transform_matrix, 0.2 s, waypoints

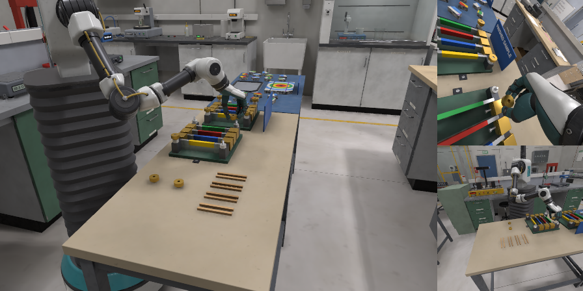R 479 -389 972, 1 0 -100, 100 -1 1, 25, tips 15 25 125, 21 66 126, 4 64 126, -12 59 121, -28 61 109. Base. Camera -121 -1361 1381, 43 79 -43, 87 -49 -1
matrix: 0.014 1.000 0.005 0.479 1.000 -0.014 -0.004 -0.389 -0.004 0.005 -1.000 0.972; gripper: 0.025; thumb: 0.015 0.025 0.125; index: 0.021 0.066 0.126; middle: 0.004 0.064 0.126; ring: -0.012 0.059 0.121; little: -0.028 0.061 0.109
base: 0.000 0.000 0.000

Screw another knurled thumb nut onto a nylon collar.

matrix: -0.271 0.963 0.004 0.486 0.963 0.271 0.008 -0.383 0.006 0.006 -1.000 0.972; gripper: 0.010; thumb: 0.015 0.029 0.124; index: 0.021 0.063 0.125; middle: 0.004 0.062 0.125
